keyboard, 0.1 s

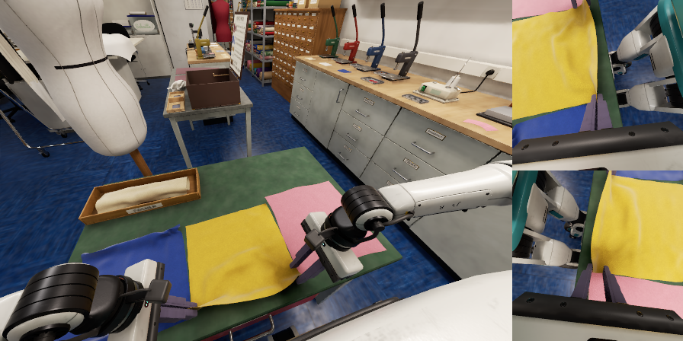R 110 493 144, -30 95 -11, -30 1 96, 26. L -148 491 64, 32 94 8, 27 -1 -96, 2. Base. Head -17 43. Camera 1298, 0 68 73, 100 0 0

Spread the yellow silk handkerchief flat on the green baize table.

R> d1 r1 s1 k1 z8 L> a1 r1 s2 e1 z32
